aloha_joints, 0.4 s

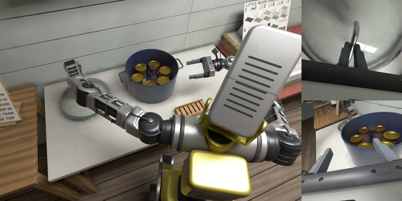R joints 63 20 -57 74 -55 62 -67, 494 72 246, -16 96 -24, 99 17 0, 96. L joints 90 71 -118 36 -68 74 4, 373 684 76, -1 0 -100, 66 -75 -1, 11. Torso joints 352. Base. Camera -234 186 931, 58 8 -81, 15 -99 2
[1.576, 1.238, -2.054, 0.635, -1.180, 1.299, 0.062, 0.10, 1.093, 0.347, -0.991, 1.292, -0.966, 1.090, -1.176, 0.87, 0.352, 0.000, 0.000, 0.000]

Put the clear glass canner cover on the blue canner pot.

[1.828, 1.291, -2.027, 0.703, -1.363, 1.495, 0.115, 0.00, 1.092, 0.350, -0.990, 1.295, -0.966, 1.090, -1.177, 0.87, 0.353, 0.000, 0.000, 0.000]
